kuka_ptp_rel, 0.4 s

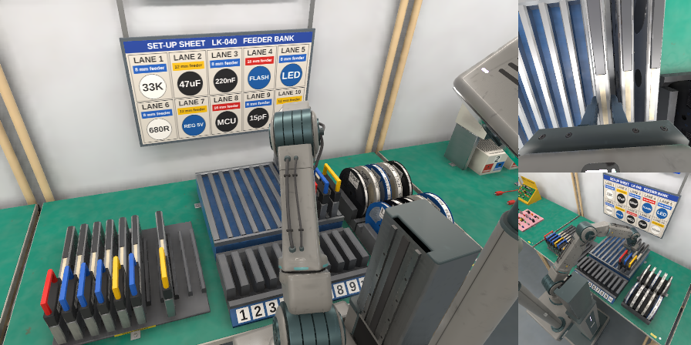R joints 103 42 -17 78 15 58 -30, -184 -567 113, 0 -6 -100, -100 6 0, 22. Torso joints 493. Base. Camera 283 298 827, -30 -76 -58, -94 35 3

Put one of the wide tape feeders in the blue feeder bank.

PTP_REL {A1 -0.33, A2 0.94, A3 -0.40, A4 -0.28, A5 -0.76, A6 1.00, A7 0.30}
GRIP(0.0)
